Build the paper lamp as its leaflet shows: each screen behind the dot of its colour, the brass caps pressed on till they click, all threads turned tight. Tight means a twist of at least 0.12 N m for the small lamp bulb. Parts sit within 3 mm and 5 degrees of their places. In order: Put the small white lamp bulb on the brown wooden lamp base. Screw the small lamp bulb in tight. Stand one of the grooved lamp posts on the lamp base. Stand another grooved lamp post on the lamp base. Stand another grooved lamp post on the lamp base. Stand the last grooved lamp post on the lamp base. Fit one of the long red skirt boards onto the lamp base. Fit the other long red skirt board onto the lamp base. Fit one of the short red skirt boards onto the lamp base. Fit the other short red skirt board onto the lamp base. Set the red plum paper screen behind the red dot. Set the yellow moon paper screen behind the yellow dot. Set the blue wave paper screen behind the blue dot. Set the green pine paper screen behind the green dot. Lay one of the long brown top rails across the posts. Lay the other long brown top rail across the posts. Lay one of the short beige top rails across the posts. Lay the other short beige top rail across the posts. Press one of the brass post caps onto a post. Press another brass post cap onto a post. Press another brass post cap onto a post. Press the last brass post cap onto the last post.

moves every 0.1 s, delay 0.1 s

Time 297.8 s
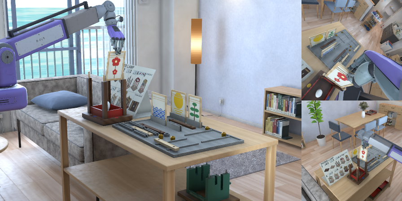C512 R454556831487598514561519424002t515538622i523555621m506555623r492529565l483531558e424508825

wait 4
R501499499500501501500
R501500499
R500500499501501500500
R498500498502501498500
hold
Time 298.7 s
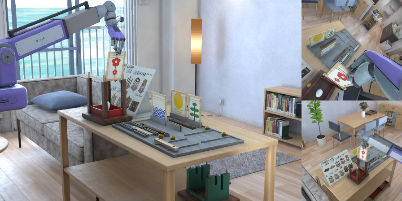C512 R454557831486598514560520423002t515538622i523555621m506555623r492529565l483531558e425509825

hold
R500499498500498500500
R500499497500497500500
hold
R499499497
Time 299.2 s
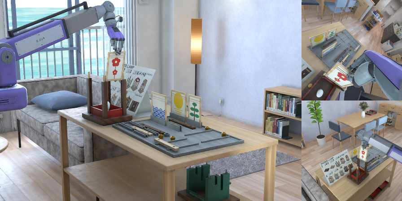C512 R453557831487598515562520424002t515538622i523555621m506555623r492529565l483531558e424509824

R499500498501500499500
R498500498
R499499498501501499500
R499499498
hold
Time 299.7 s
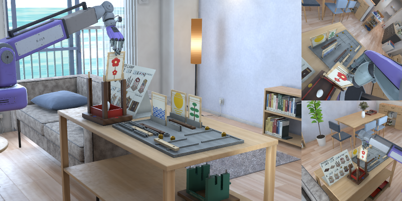C512 R453557831488598516562520424002t515538622i523555621m506555623r492529565l483531558e423509823

hold
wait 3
R499499500499500499500
R498499502498500498500
R496499503497500498500
R496499503496500498500
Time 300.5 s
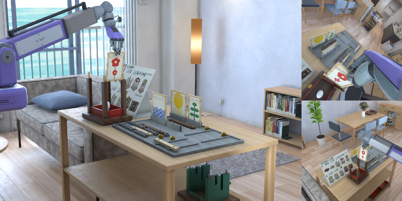C512 R453557831490598515562518424002t515538622i523555621m506555623r492529565l483531558e422509824

R496499504496500497500
R495499505497500497500
R495499504497500497500
R496499503496500497500
R496500504496500497500
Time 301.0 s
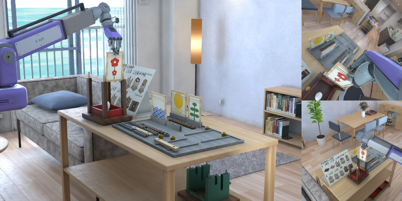C512 R451557834494599509563511423002t515538622i523555621m506555623r492529565l483531558e418511829

R495500504496500497500
R496500504497500497500
R496501504497500498500
R497504503497500498500
R498508501
